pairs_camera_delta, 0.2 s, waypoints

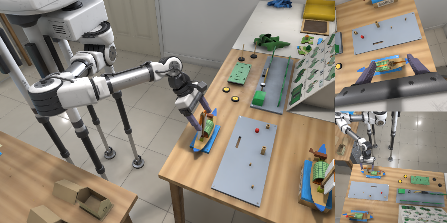R 127 25 819, 54 75 38, -45 64 -62, 86. Base. Camera 744, -8 -73 -68

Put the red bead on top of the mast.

position x=+0 y=-1 z=-1 rotation rx=+0.1 ry=+0.0 rz=+0.0
